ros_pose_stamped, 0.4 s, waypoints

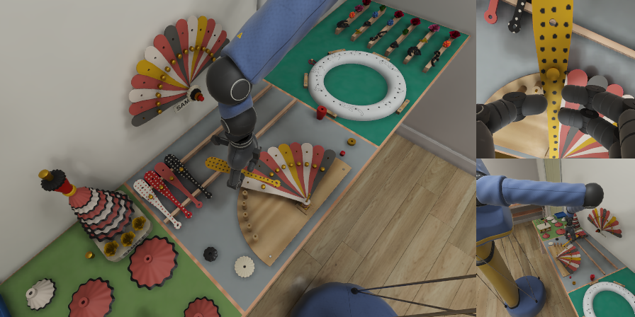R 660 -76 878, 2 -1 -100, 32 -95 1, 14, tips 0 -21 159, 15 16 160, -15 14 160. Base. Camera 377 166 1590, 40 -32 -86, -72 -69 -8
pose: {position: {x: 0.6604, y: -0.0755, z: 0.8779}, orientation: {x: 0.986, y: 0.165, z: 0.010, w: 0.004}}
gripper: {position: 0.0135}
thumb: {thumb_x: 0.0000, thumb_y: -0.0212, thumb_z: 0.1588}
index: {index_x: 0.0152, index_y: 0.0159, index_z: 0.1604}
middle: {middle_x: -0.0152, middle_y: 0.0137, middle_z: 0.1598}
base: {forward: 0.0000, left: 0.0000, turn_left: 0.000}

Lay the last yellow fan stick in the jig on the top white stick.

pose: {position: {x: 0.5718, y: -0.1129, z: 0.8722}, orientation: {x: 0.968, y: 0.250, z: 0.005, w: 0.002}}
gripper: {position: 0.0000}
thumb: {thumb_x: 0.0000, thumb_y: -0.0181, thumb_z: 0.1575}
index: {index_x: 0.0152, index_y: 0.0126, index_z: 0.1590}
middle: {middle_x: -0.0152, middle_y: 0.0129, middle_z: 0.1593}
